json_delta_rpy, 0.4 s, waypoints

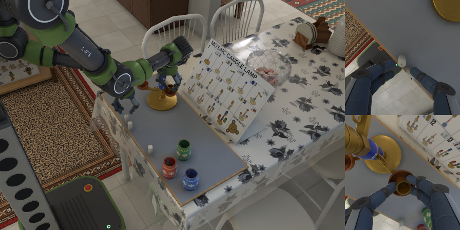R 576 -22 944, 18 0 -98, 67 -73 12, 17, tips 0 -18 144, 12 15 146, -12 16 146. L 380 26 857, 0 0 -100, 70 -71 0, 29, tips 0 23 146, 12 -23 147, -12 -23 147. Base. Camera -29 -922 1892, 40 57 -72, 84 -54 3

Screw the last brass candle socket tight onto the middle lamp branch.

{"right": {"position": {"x": -1.7, "y": 1.1, "z": 2.0}, "rotation": {"roll": 0.1, "pitch": -0.3, "yaw": -31.9}, "grip": 0.02, "thumb": {"thumb_x": 0.0, "thumb_y": 18.7, "thumb_z": -8.5}, "index": {"index_x": 0.0, "index_y": -17.4, "index_z": -7.2}, "middle": {"middle_x": 0.0, "middle_y": -16.9, "middle_z": -7.1}}, "left": {"position": {"x": -0.1, "y": 0.4, "z": -0.3}, "rotation": {"roll": 0.0, "pitch": 0.4, "yaw": -0.1}, "thumb": {"thumb_x": 0.0, "thumb_y": -0.2, "thumb_z": 0.1}, "index": {"index_x": 0.0, "index_y": 0.1, "index_z": 0.1}, "middle": {"middle_x": 0.0, "middle_y": 0.5, "middle_z": 0.4}}, "base": {"forward": -0.9, "left": -0.1, "turn_left": 0.0}}
